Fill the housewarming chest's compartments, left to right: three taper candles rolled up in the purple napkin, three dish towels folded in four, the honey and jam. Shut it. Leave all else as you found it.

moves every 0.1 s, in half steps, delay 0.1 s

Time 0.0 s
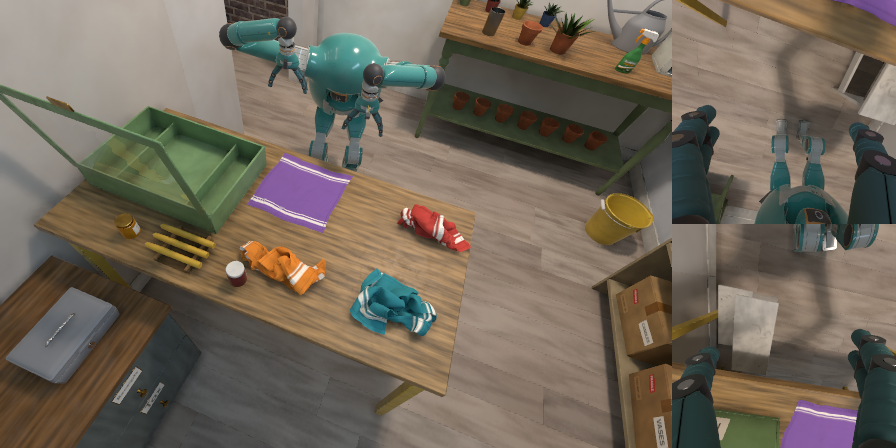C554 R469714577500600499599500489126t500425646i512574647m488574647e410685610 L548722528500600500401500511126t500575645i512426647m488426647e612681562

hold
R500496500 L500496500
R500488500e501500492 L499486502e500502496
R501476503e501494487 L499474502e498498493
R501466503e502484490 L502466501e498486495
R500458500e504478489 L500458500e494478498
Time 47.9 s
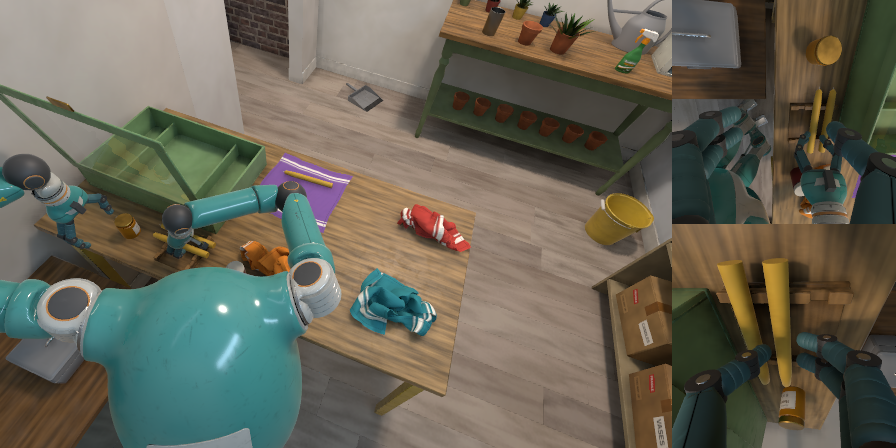C554 R405737395475593527465517408025t500479645i512521646m488520647e486691408 L363695378505599513536486592084t500552646i512450647m488450647e313647313

R497510503
R493520506
R493524508
R495526509
R493526506
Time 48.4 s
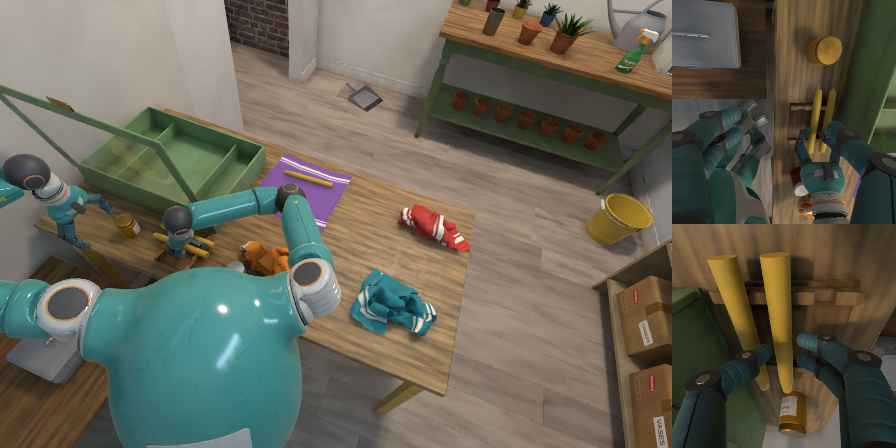C554 R404741396475593527465517408025t500479645i512521646m488520647e486693408 L363695378505599513536486592084t500552646i512450647m488450647e313647313

R493524506
R496514505
R499506502
hold
hold
Rt500503501i500496500m500496500
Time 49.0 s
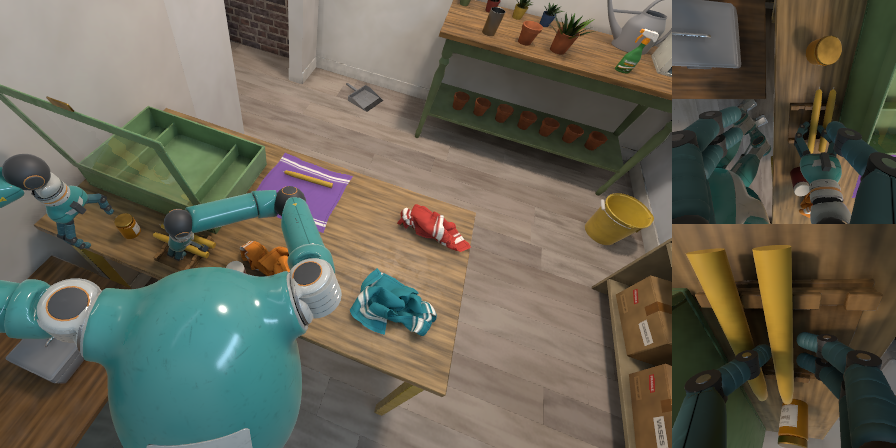C554 R403745397475593527465517408024t500479645i512521646m488520647e486695407 L363695378505599513536486592084t500552646i512450647m488450647e313647313

Rt500504501i500495500m500495500
Rt500504500m500495500
Rt500499500i500495500m500495500
Ri500495500m500500499
Rt500502499i500499500m500498499
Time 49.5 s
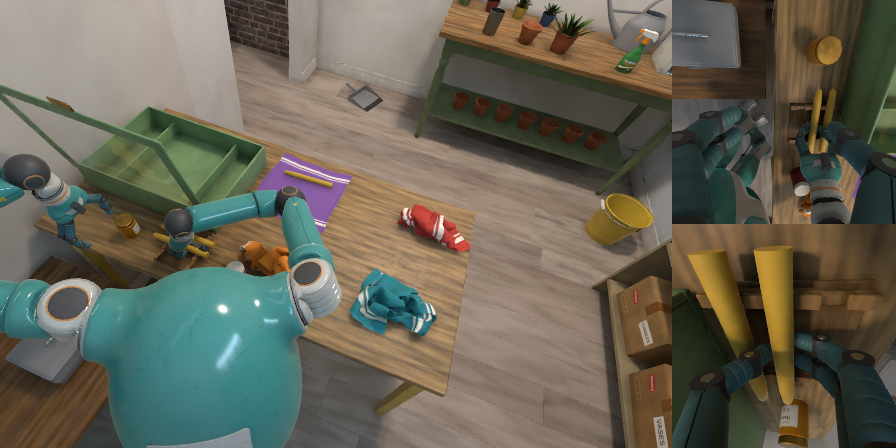C554 R403745397475593527465517408019t500480646i512516647m488516647e486695407 L363695378505599513536486592084t500552646i512450647m488450647e313647313

Rt500508498i500498499m500496499
Rt500513496i500495498m500492498
Rt500515494i500491496m500489496
hold
Ri500490496m500488496
hold
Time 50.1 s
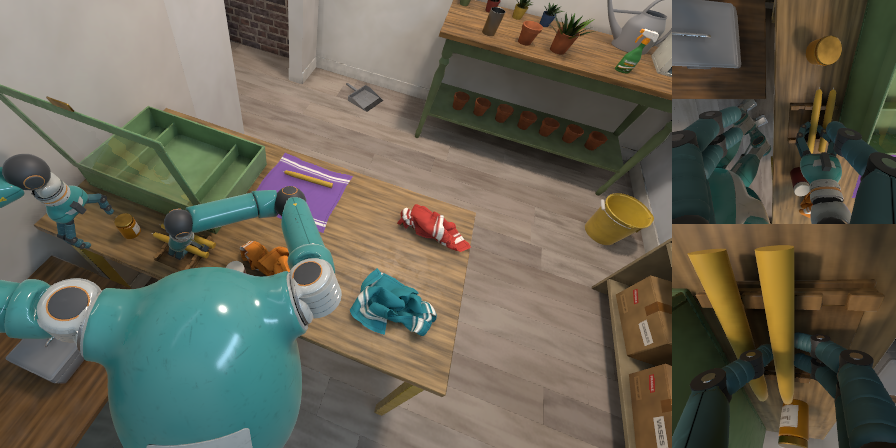C554 R403745397475593527465517408015t500483645i512515646m488516647e486695407 L363695378505599513536486592084t500552646i512450647m488450647e313647313

hold
hold
R501480498
R501462496
R504452495
R508454495
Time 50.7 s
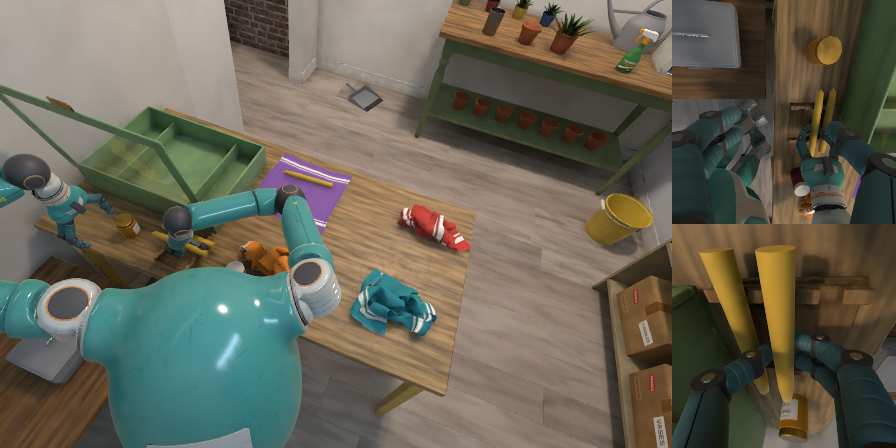C554 R403741397475593527465517408015t500483645i512515646m488516647e486693408 L363695378505599513536486592084t500552646i512450647m488450647e313647313

R518456492
R530456490
R545458489
R557458485
R565462486
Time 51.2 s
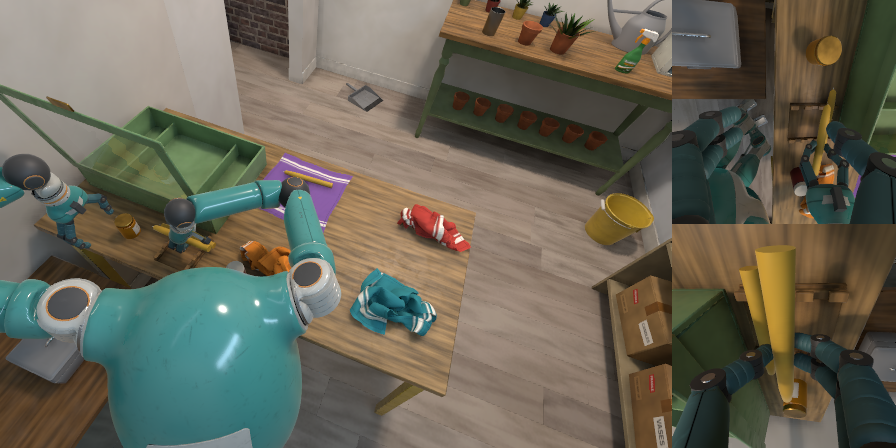C554 R409729394475593527465517408015t500483645i512515646m488516647e490687410 L363695378505599513536486592084t500552646i512450647m488450647e313647313

R570468486
R578476487
R584482487
R588488493
R586494499
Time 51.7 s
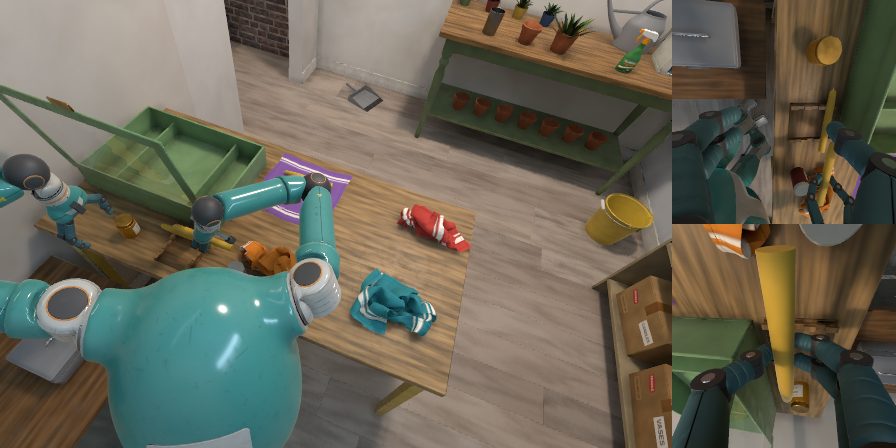C554 R429721390475593527465517408015t500483645i512515646m488516647e505684412 L363695378505599513536486592084t500552646i512450647m488450647e313647313

R565498504
R542498508
R531498510
R529500509
R527498508e513572483
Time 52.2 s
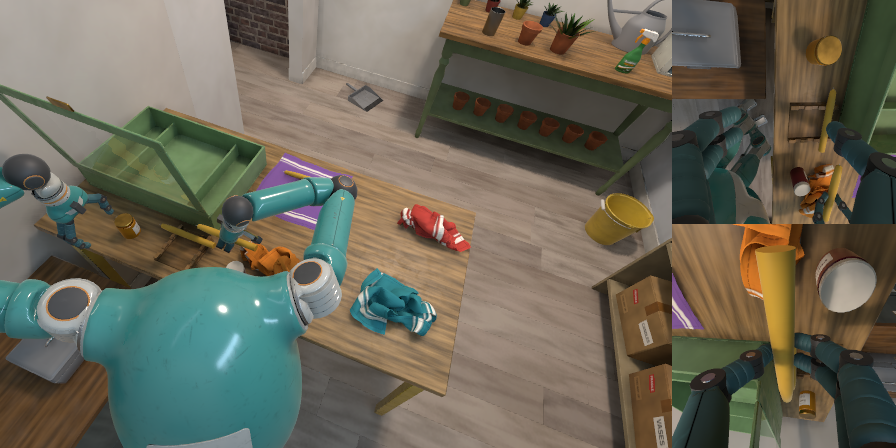C554 R445720391475593527465517408015t500483645i512515646m488516647e523683410 L363695378505599513536486592084t500552646i512450647m488450647e313647313

R534498513e489654466
R530502516e488632465
Re495556481
hold
hold
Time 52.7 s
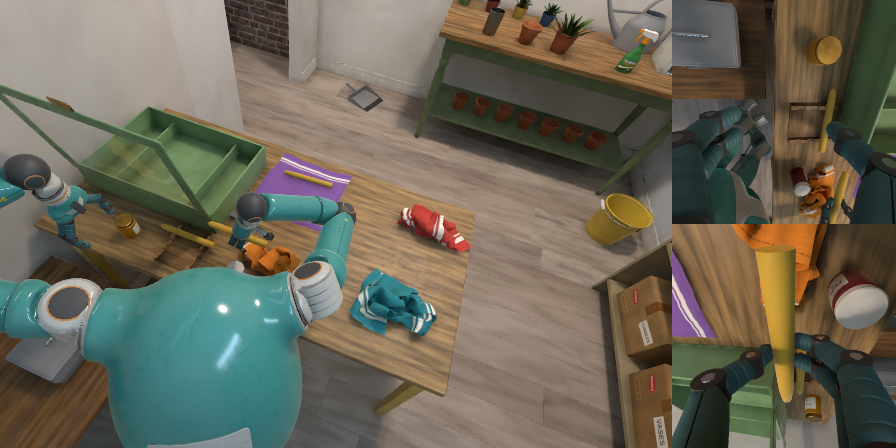C554 R452720394475593527465517408015t500483645i512515646m488516647e524705404 L363695378505599513536486592084t500552646i512450647m488450647e313647313

R500502500
hold
R506500511497500501500e520494499
R522502538490500503500e567476492
R536504563485500505500e603458482
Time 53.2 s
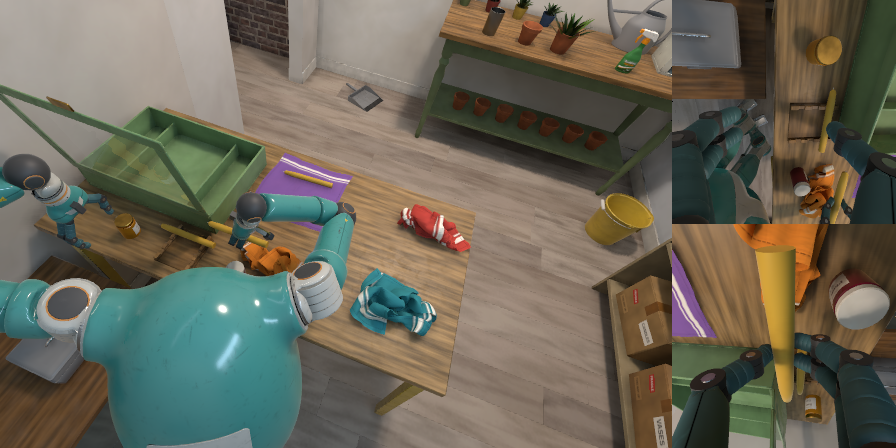C554 R452720395475593526465517408015t500483645i512515646m488516647e525705404 L363695378505599513536486592084t500552646i512450647m488450647e313647313

R542504574485500507500e601462472
R542504574485500507500
R542506574486500508500
R548512576492500505500
R555516581497500503500
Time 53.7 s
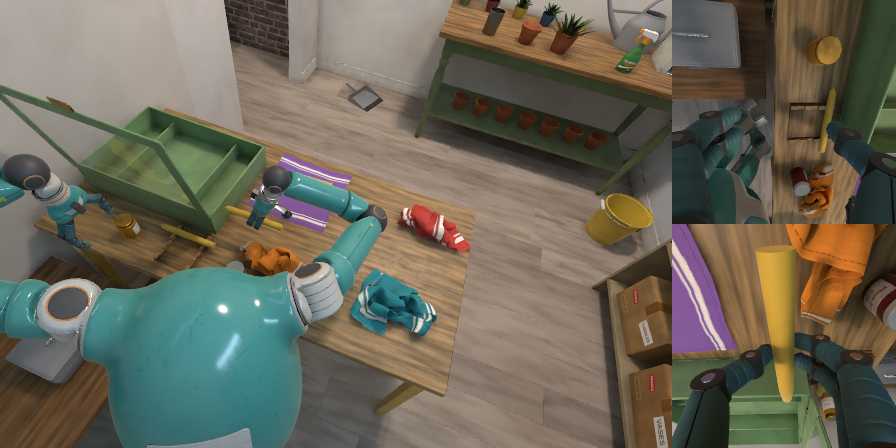C554 R463722413471595513464502407015t500483645i512515646m488516647e547698397 L363695378505599513536486592084t500552646i512450647m488450647e313647313

R558518584
R558520584
R558520582
R560520583
R558520582
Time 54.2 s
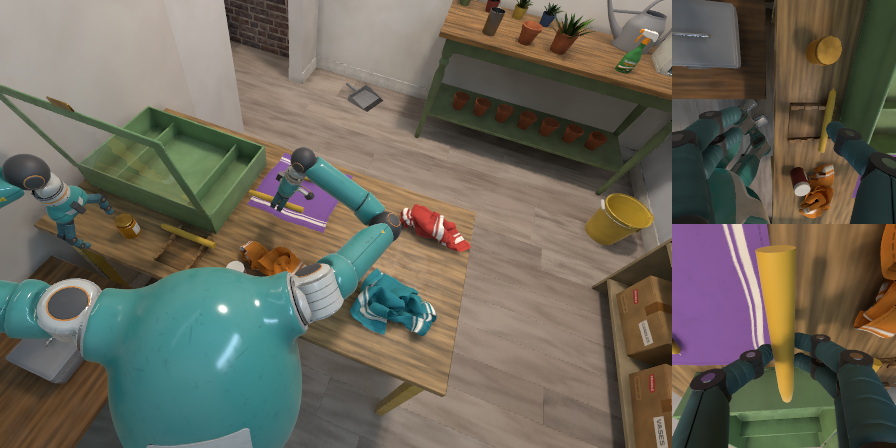C554 R478726434469595511465499406015t500483645i512515646m488516647e555697391 L363695378505599513536486592084t500552646i512450647m488450647e313647313

R554522583
R547524578
R536524569
R528524562
R524524561
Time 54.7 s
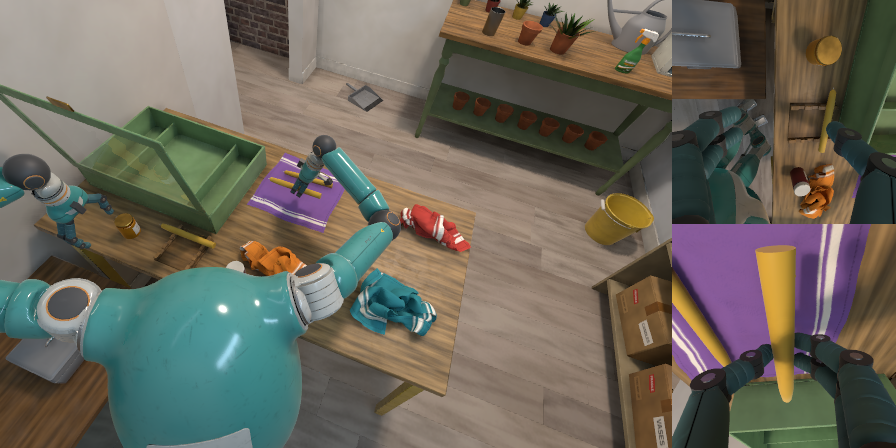C554 R492732455469595510465499406015t500483645i512515646m488516647e554697393 L363695378505599513536486592084t500552646i512450647m488450647e313647313

R523526558e469512518
R522526560
R517524550
R509510527
hold
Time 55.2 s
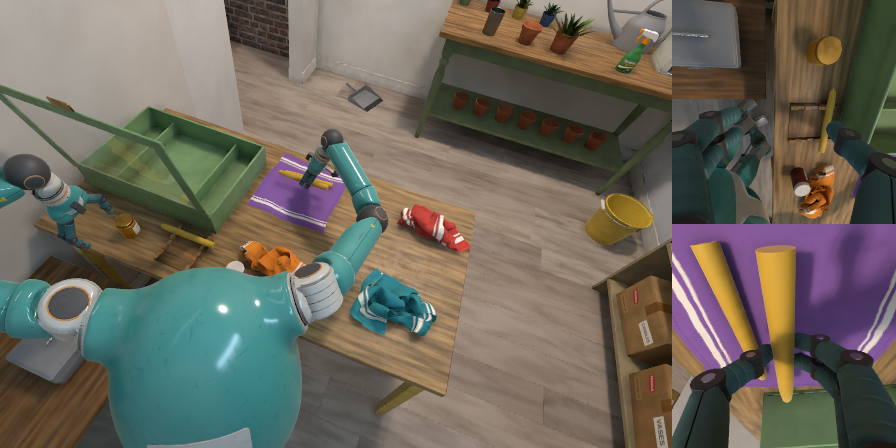C554 R498739471469595510465499406015t500483645i512515646m488516647e545698398 L363695378505599513536486592084t500552646i512450647m488450647e313647313

hold
hold
R500510500
R500520500
R499526497
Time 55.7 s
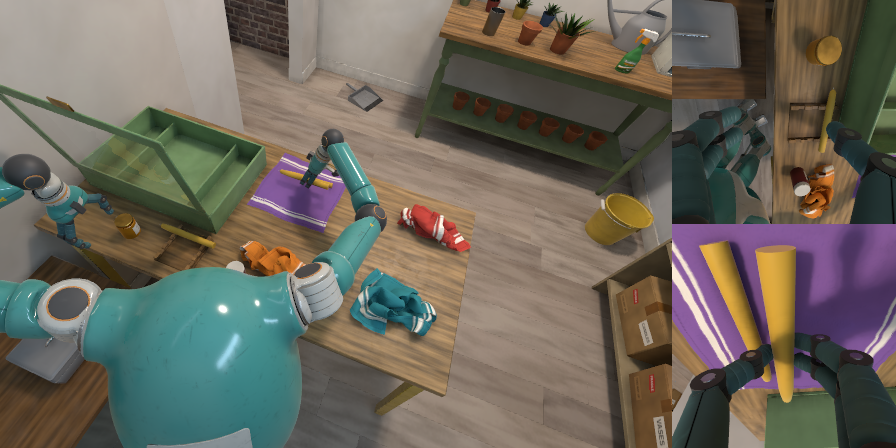C554 R499740472470595511465500406015t500483645i512515646m488516647e545698398 L363695378505599513536486592084t500552646i512450647m488450647e313647313

R499526497
R499526497
R500524500
R500514500
hold
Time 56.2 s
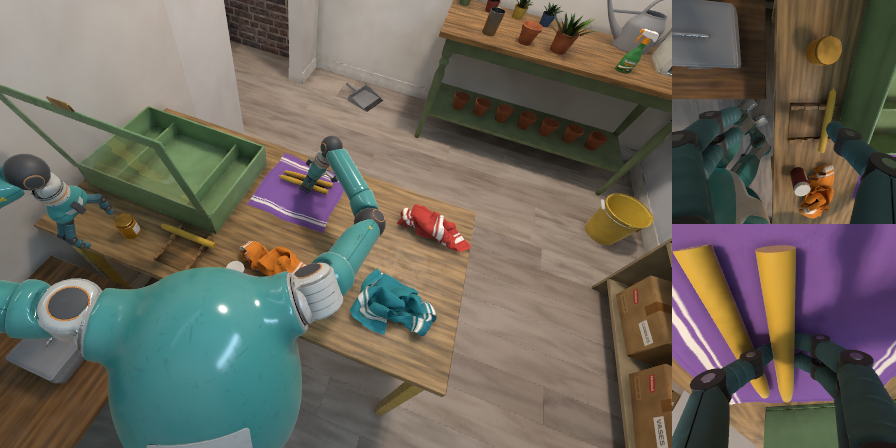C554 R498747472470595511465500406015t500483645i512515646m488516647e545702397 L363695378505599513536486592084t500552646i512450647m488450647e312647313

hold
R500502500t500506498i500495498m500494498
Rt500501500i500499500m500499500
Rt500499500i500502500m500502500
Rt500498500i500503500m500503500
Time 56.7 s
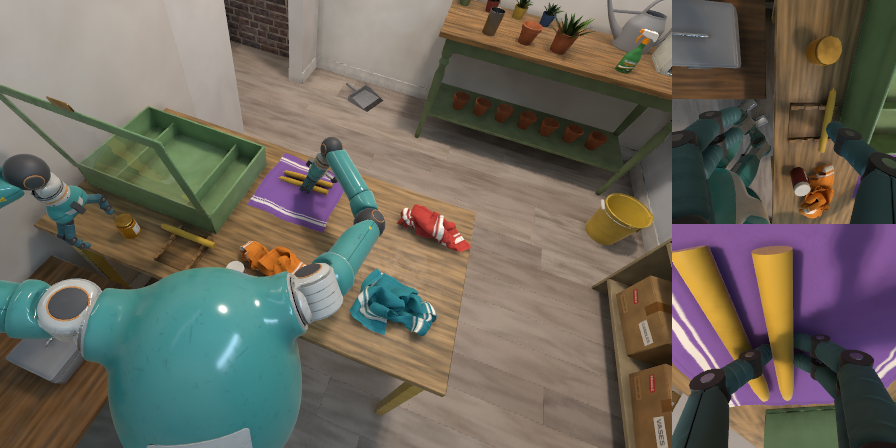C554 R498747472470595511465500406017t500481646i512514646m488516647e545702397 L363695378505599513536486592084t500552646i512450647m488450647e312647313

Rt500498499i500504500m500503500
hold
hold
Rt500501500i500503501
Rt500501500
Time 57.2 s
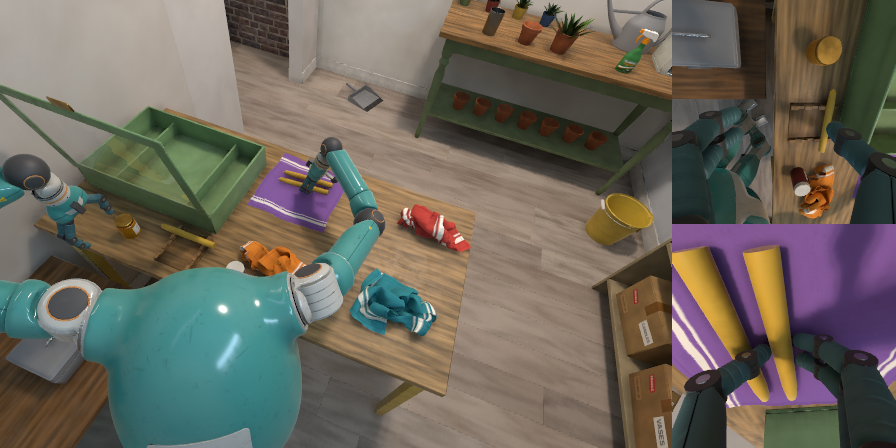C554 R498748472470595511465500406022t500479645i512517646m488519647e545702397 L363695378505599513536486592084t500552646i512450647m488450647e313647313

Ri500503501
hold
Ri500503501
hold
Ri500503501
hold
R500492500i500504502
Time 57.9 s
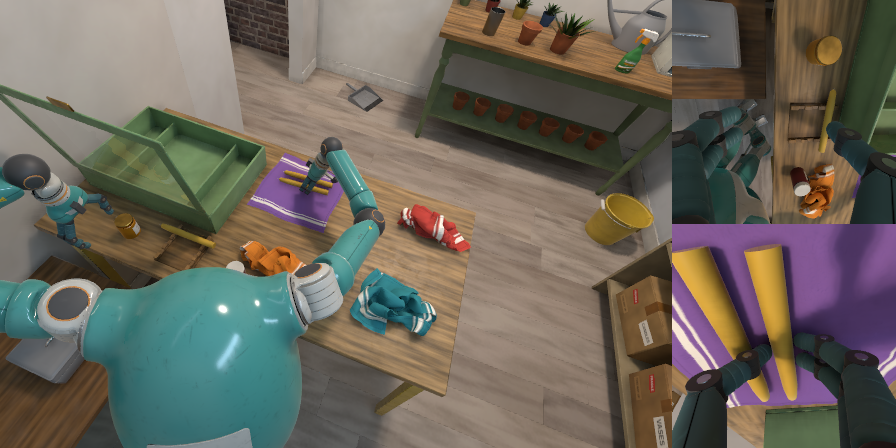C554 R498748472470595511465500406022t500480645i512518646m488519647e545702397 L363695378505599513536486592084t500552646i512450647m488450647e312647313

R500476500
R500460500i500502500m500501499
R500458500i500499499
R497460497t500499500m500501500
R492464486
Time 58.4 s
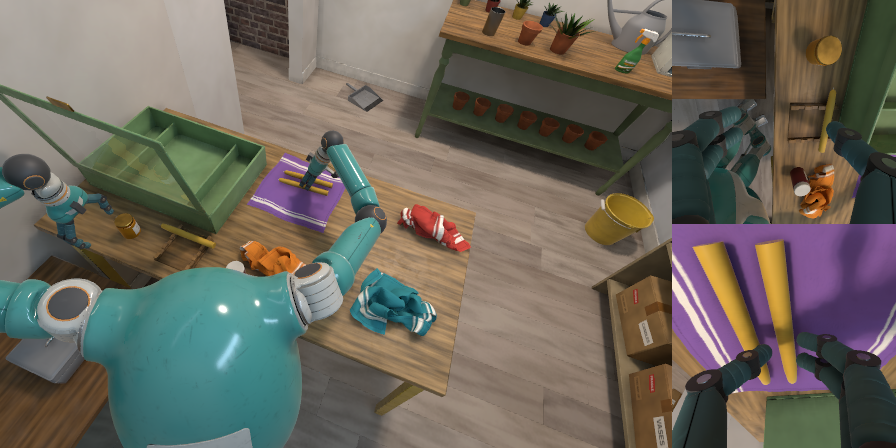C554 R498740471470595511465500406024t500480645i512520647m488520646e545699398 L363695378505599513536486592084t500552646i512450647m488450647e312647313

R481468467
R465474441
R455478423
R449480416
R449482414
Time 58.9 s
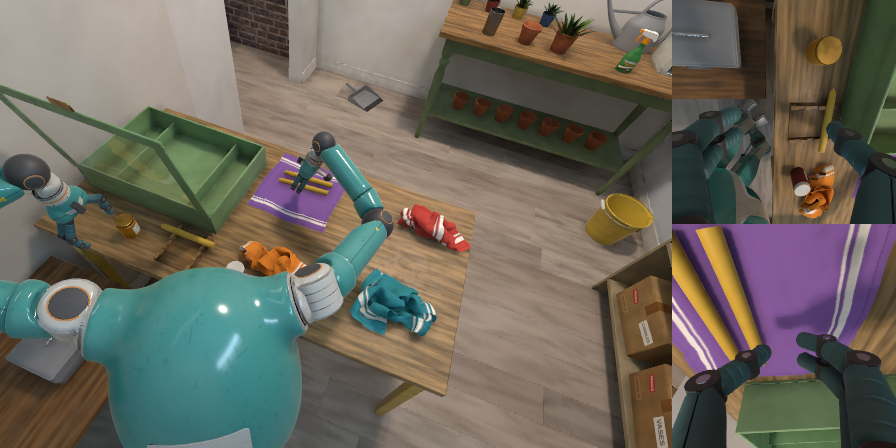C554 R490732458470595512464500407025t500479645i512520646m488521647e550699395 L363695378505599513536486592084t500552646i512450647m488450647e312647313

R447482413
R447482415
R449482416
R449482416
R446484417
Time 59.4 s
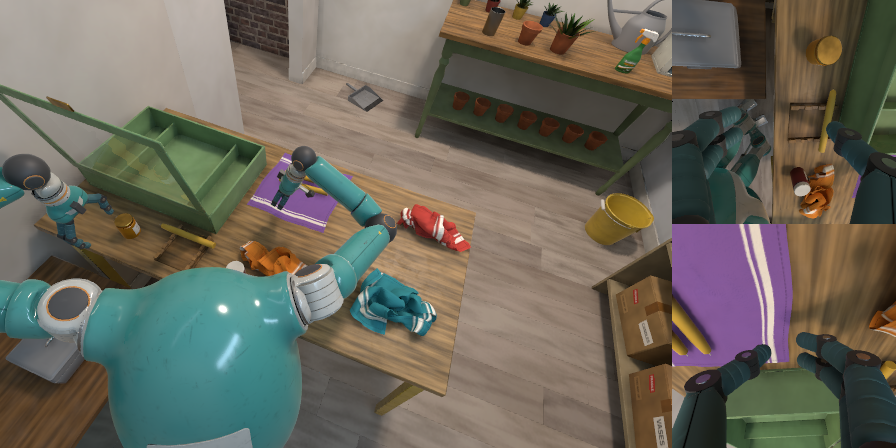C554 R476728435470595512464501407025t500479645i512520646m488521647e553701392 L363695378505599513536486592084t500552646i512450647m488450647e312647313

R443486420500500500500
R441490424505500498500
R439496430510500497500
R440498434511500498500
R436500437511498498500e444484534
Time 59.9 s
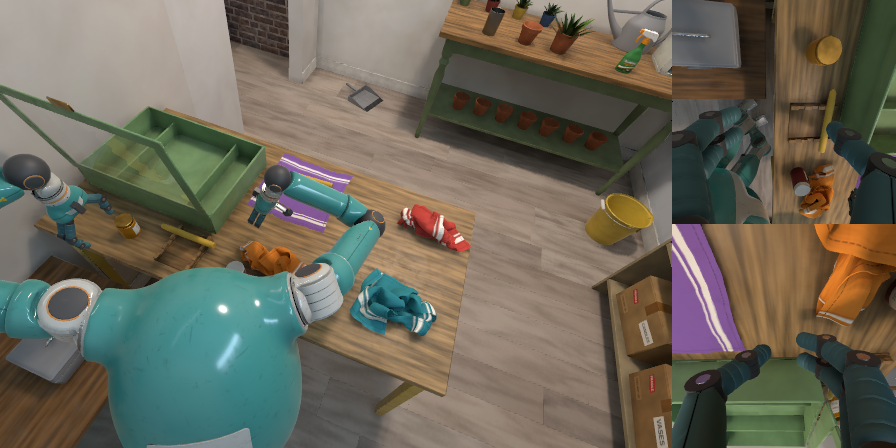C554 R460725415471594517464506407025t500479645i512520646m488521647e545703397 L363695378505599513536486592084t500552646i512450647m488450647e313647313

R433500440512498496500e434474539
R432500444512500496500e425468540
R433502451511500498500e421472534
R435504458511500498500e419468531
R433506463511498500500e413470525
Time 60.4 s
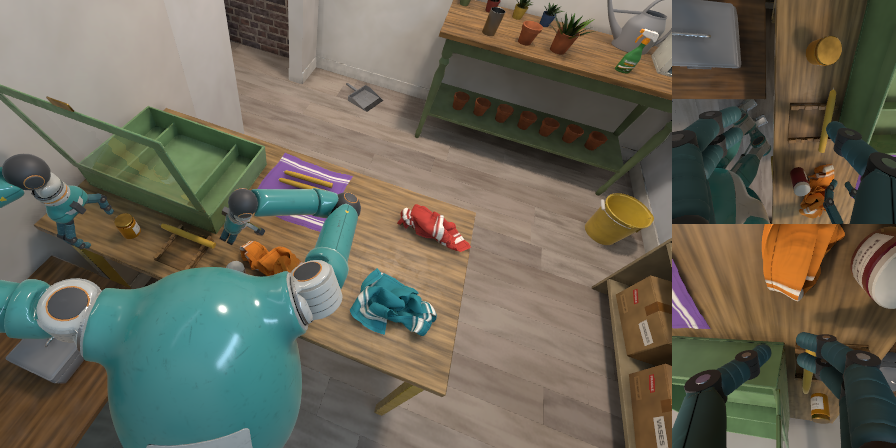C554 R442726400473592528465518408025t500479645i512520646m488521647e526697406 L363695378505599513536486592084t500552646i512450647m488450647e313647313

R430506471511498500500e413464520
R431510480509500499500e416474513
R435512490507500498500
R439516502
R439516513
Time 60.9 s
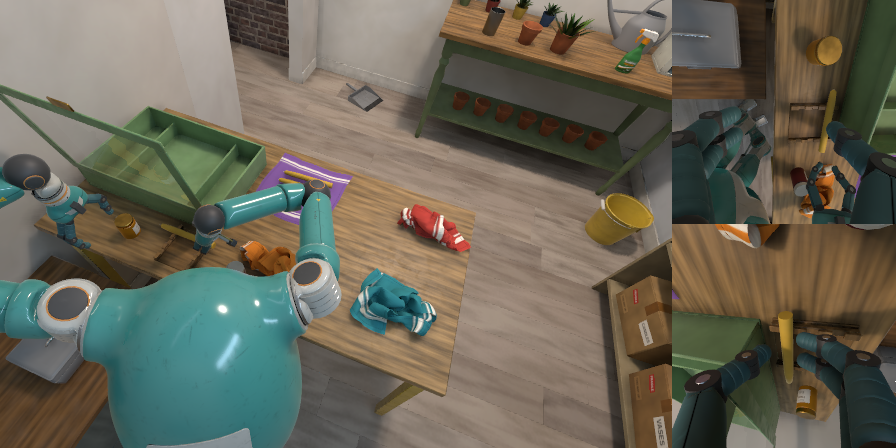C554 R424728395474590536465526410025t500479645i512520646m488521647e504690411 L363695378505599513536486592084t500552646i512450647m488450647e313647313

R442518518
R447520520
R455522521
R469524520
R483526517
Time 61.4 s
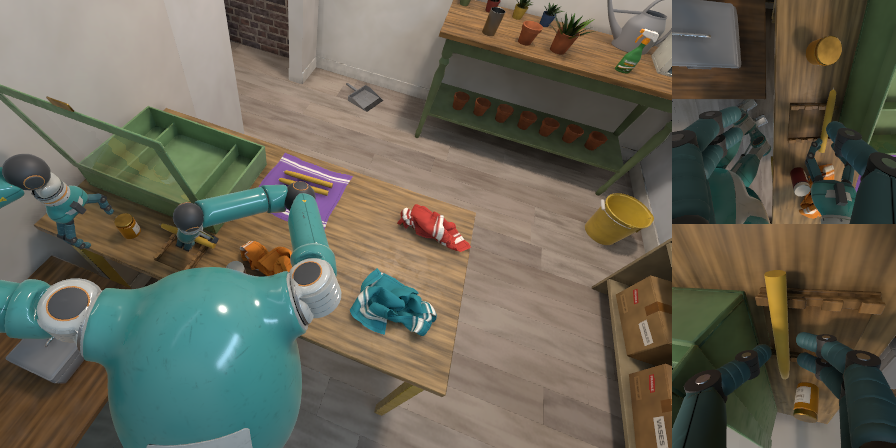C554 R410734401474590536466526410025t500479645i512520646m488521647e493692409 L363695378505599513536486592084t500552646i512450647m488450647e313647313

R493522512
hold
R499502502
R500500500
hold
R499506502
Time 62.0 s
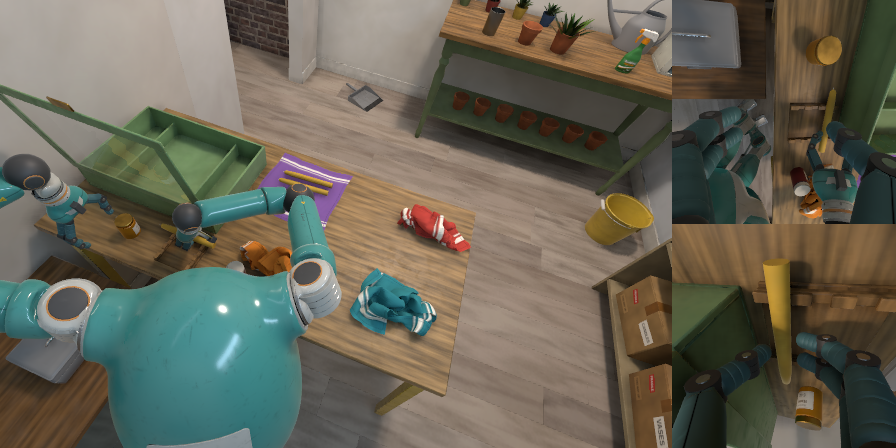C554 R409737403474590536466526410025t500479645i512520646m488521647e492694409 L363695378505599513536486592084t500552646i512450647m488450647e313647313

R495516507
R494524510
R492524510
R492524510
R494524510
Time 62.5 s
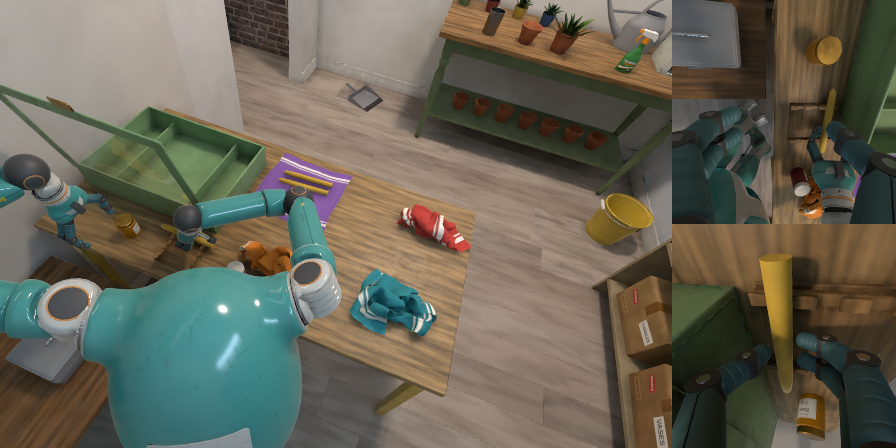C554 R407742405474590536466526410025t500479645i512520646m488521647e492696408 L363695378505599513536486592084t500552646i512450647m488450647e313647313

R496520509
hold
R499502502
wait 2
Rt500504500i500495500m500494500
hold
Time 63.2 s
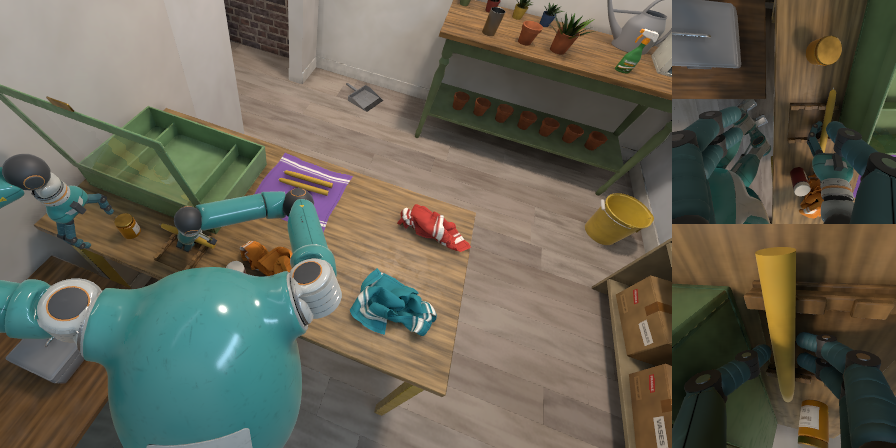C554 R407745406474590536466526410025t500479645i512520646m488521647e492698408 L363695378505599513536486592084t500552646i512450647m488450647e313647313

Rt500504500
Rt500499500i500495500m500499499
R500500500t500499500i500495500
Rt500504499i500498499m500496499
Rt500510497i500496498m500492498
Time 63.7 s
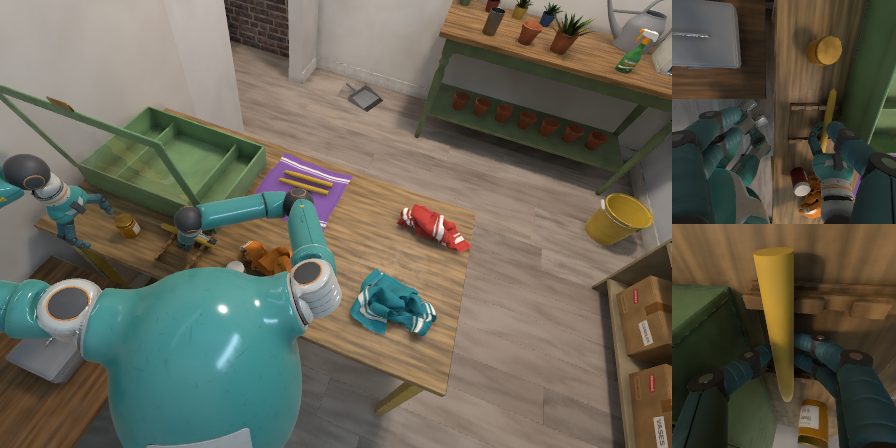C554 R407745406474590536466526410019t500480646i512515647m488517647e492698408 L363695378505599513536486592084t500552646i512450647m488450647e313647313

Rt500514495i500493497m500489497
Rt500514495i500492497
Rm500489496
Ri500491497
hold
hold
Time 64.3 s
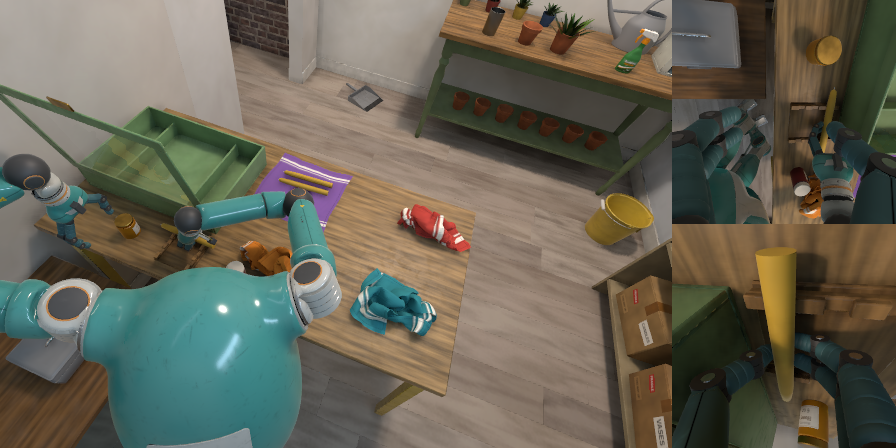C554 R407745406474590536466526410015t500483645i512514646m488516647e492698408 L363695378505599513536486592084t500552646i512450647m488450647e313647313

R500482494
R500464489
R501456487
R504458484
R511460483499500502500
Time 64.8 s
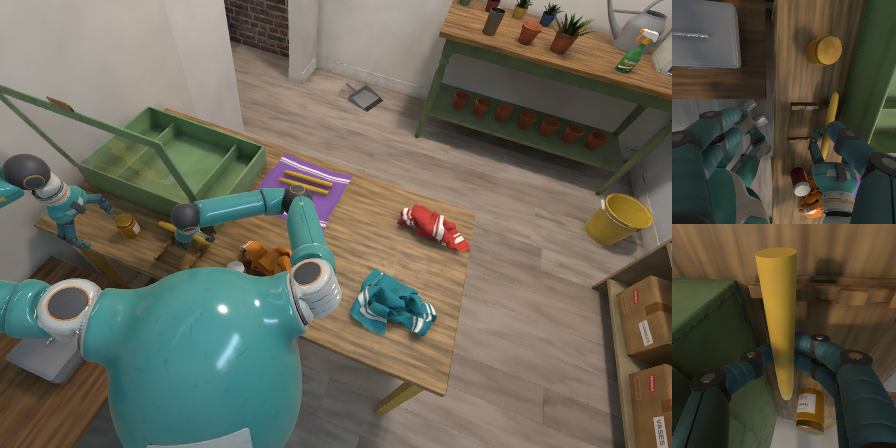C554 R407738404474590536466526410015t500483645i512514646m488516647e491695408 L363695378505599513536486592084t500552646i512450647m488450647e313647313

R521462480497500501500
R539466476493500502500
R554468471490500503500
R563472469490500505500
R567474470490500505500
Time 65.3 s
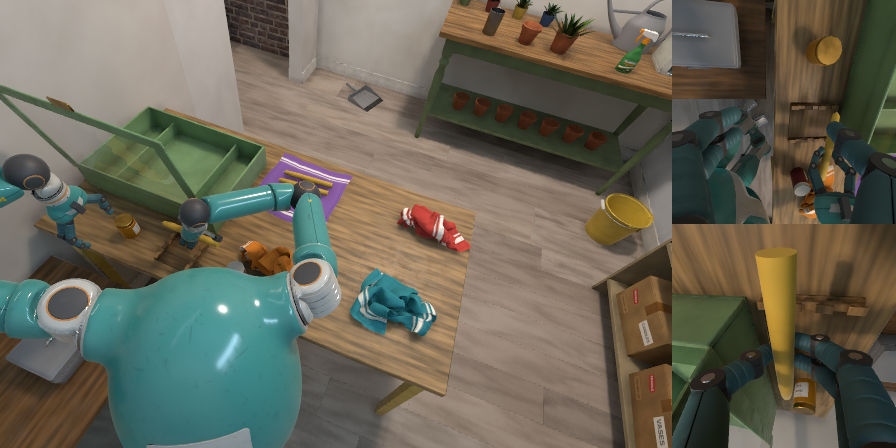C554 R416729397472591531465520409015t500483645i512514646m488516647e496691410 L363695378505599513536486592084t500552646i512450647m488450647e313647313

R574480475485500501500
R579482479481500499500
R583486485477500498500
R585490490475500497500
R583492502477500498500
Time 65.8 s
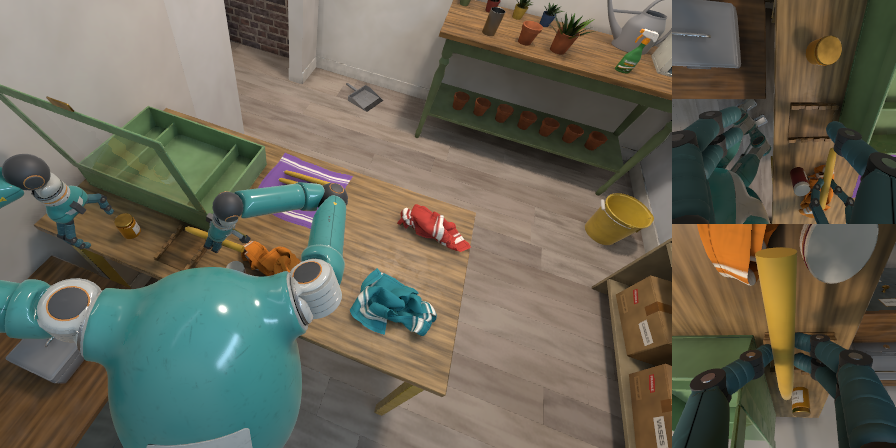C554 R437724391471594516465505407015t500483645i512514646m488516647e516691410 L363695378505599513536486592084t500552646i512450647m488450647e313647313

R578492515482500497500
R568496535
R560498555500502500500
R555500568506502502500
R553502574507500503500
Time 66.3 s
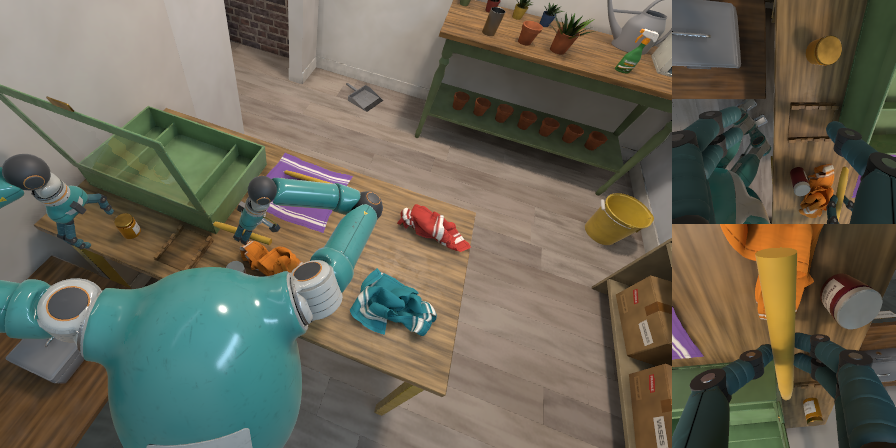C554 R456723399472596507464497407015t500483645i512514646m488516647e541690403 L363695378505599513536486592084t500552646i512450647m488450647e313647313

R554508578506500502500
R553512580504500501500
R555514581503500503500
R556518583503500503500
R556520583505502504500
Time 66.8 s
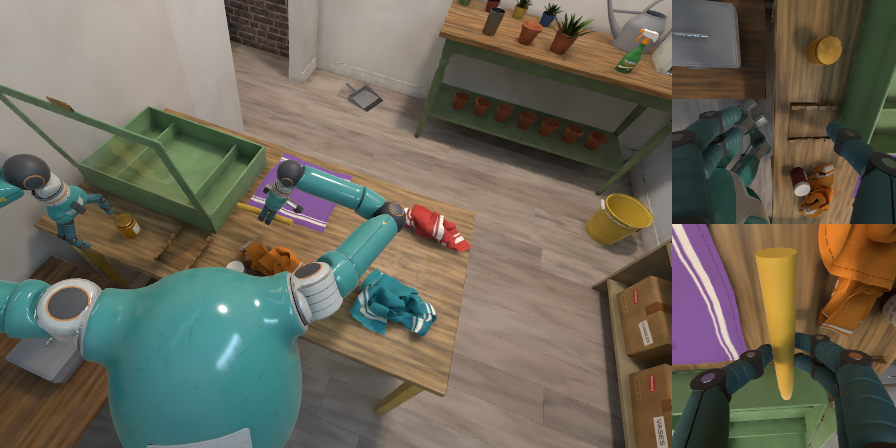C554 R471725420469595511465499406015t500483645i512514646m488516647e556688393 L363695378505599513536486592084t500552646i512450647m488450647e313647313

R556520583502502505500
R556520583502500505500
R554520583503500503500
R551522579503500503500
R543524572
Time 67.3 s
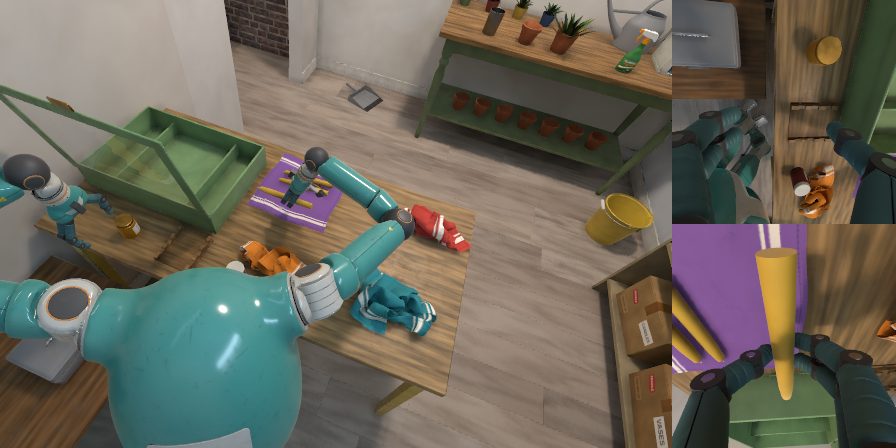C554 R486731442466593512464499407015t500483645i512514646m488516647e562689388 L363695378505599513536486592084t500552646i512450647m488450647e313647313

R533526566
R524526561
R522528555
R519528550
R513518533
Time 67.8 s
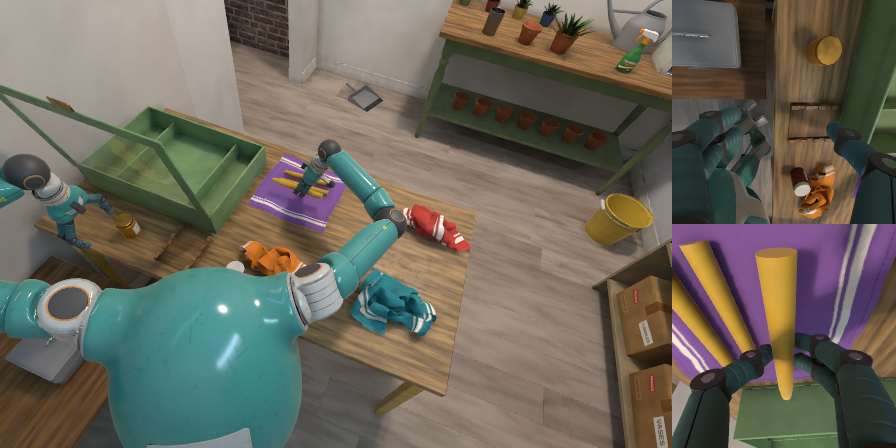C554 R494738459465593512465499406015t500483645i512514646m488516647e557692391 L363695378505599513536486592084t500552646i512450647m488450647e313647313

R504506512
hold
hold
R501510498
R501520498
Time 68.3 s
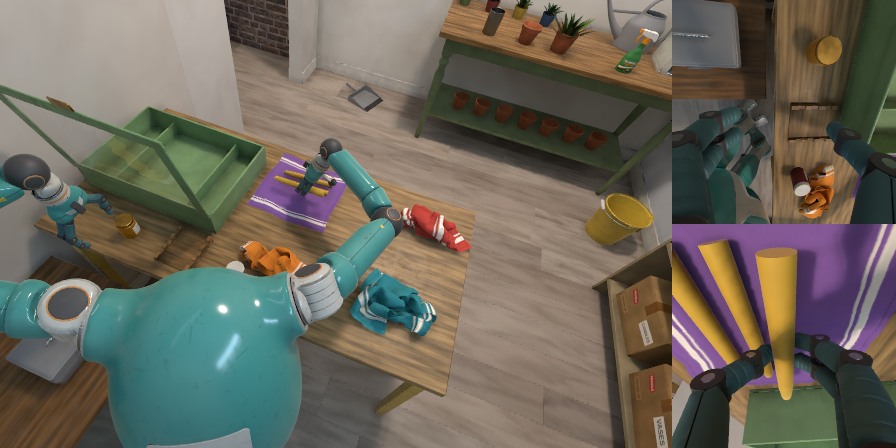C554 R495739462465593513465499406015t500483645i512514646m488516647e555693393 L363695378505599513536486592084t500552646i512450647m488450647e313647313

R499526497
R498526499502502501500
R499526497
R499524497500500500500
R500514500
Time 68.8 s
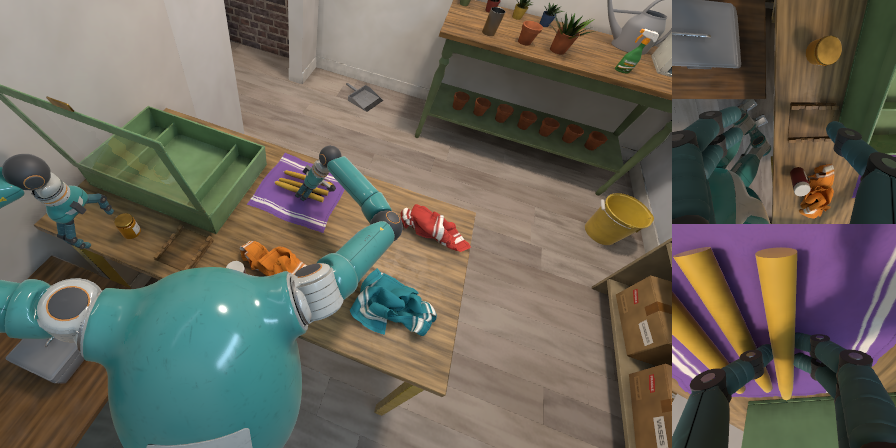C554 R495746461465593513464500407015t500483645i512514646m488516647e556696392 L363695378505599513536486592084t500552646i512450647m488450647e313647313

R500504500
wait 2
Rt500509497i500494498m500491497
Rt500503499i500498499m500497499
Rt500499500i500501500m500501500
Rt500498500i500502500m500502500
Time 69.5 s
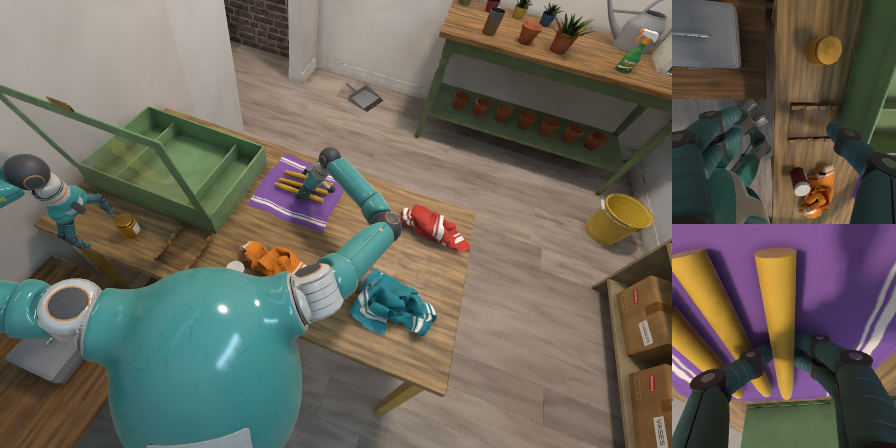C554 R495747461465593513464500407016t500482645i512514646m488516647e555697391 L363695378505599513536486592084t500552646i512450647m488450647e313647313

Rt500497500i500503500m500503500
hold
Ri500502500
Rt500501500i500503500m500501500
Rt500501500m500501500
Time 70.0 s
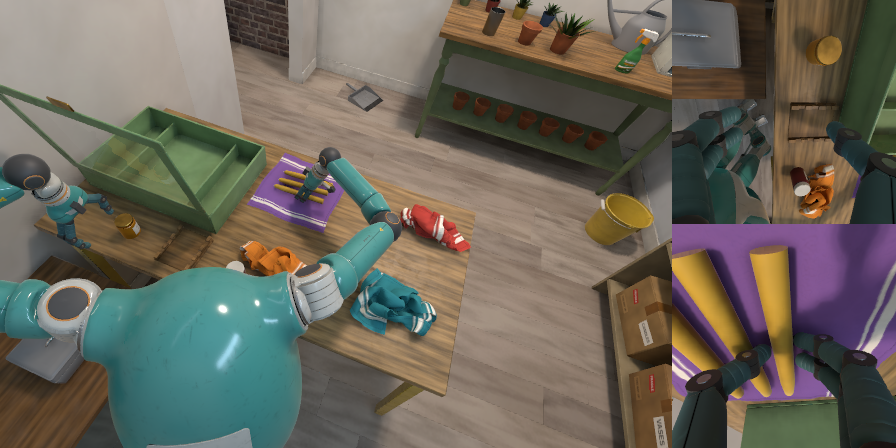C554 R495747461465593513464500407023t500478646i512518647m488519647e555697391 L363695378505599513536486592084t500552646i512450647m488450647e313647313

hold
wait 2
R500490500t500499500
R500480500
R500474500
R500476500
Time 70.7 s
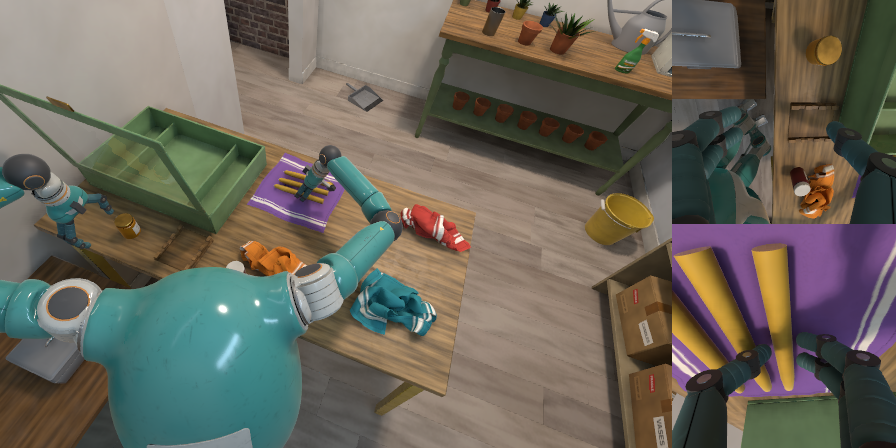C554 R495745461465593513464500407024t500479646i512520647m488520647e555696392 L363695378505599513536486592084t500552646i512450647m488450647e313647313

R500476500
R500478500e503484503
R500486500
hold
R500500500
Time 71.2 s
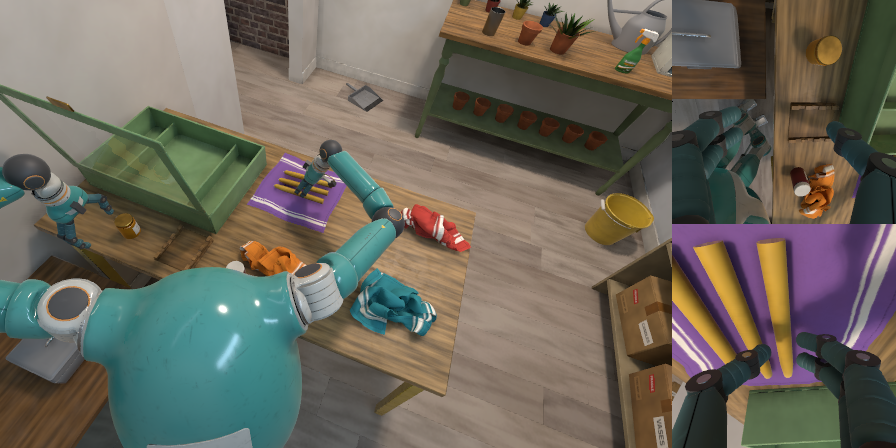C554 R495740461465593513464500407024t500479646i512520647m488520647e556693392 L363695378505599513536486592084t500552646i512450647m488450647e313647313

hold
Rt500496500i500504500m500504500
R500500504499500497500t500488500i500512500m500512500
R499500508497500492500t500480500i500520500m500520500
R498500512495500490500t500475500i500525500m500525500
R498498512495500490500t500473500i500527500m500528500
R500500511497498490500t500473499i500527499m500528499
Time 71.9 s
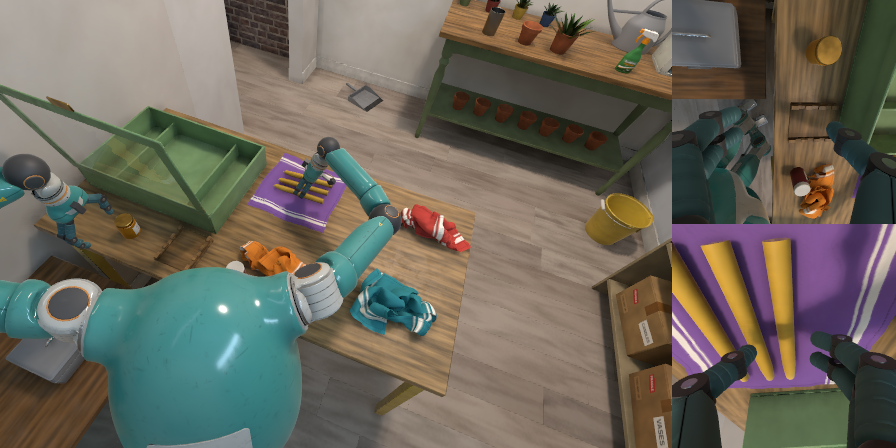C554 R495740463469594511464499407061t500460646i512538647m488538647e553692395 L363695378505599513536486592084t500552646i512450647m488450647e313647313

R500498511497500490500t500477499i500523499m500523499
R498500510497500490500t500487500
R498500510497500490500t500494500
R498500510495500490500t500498500i500503500
R500500511495500490500
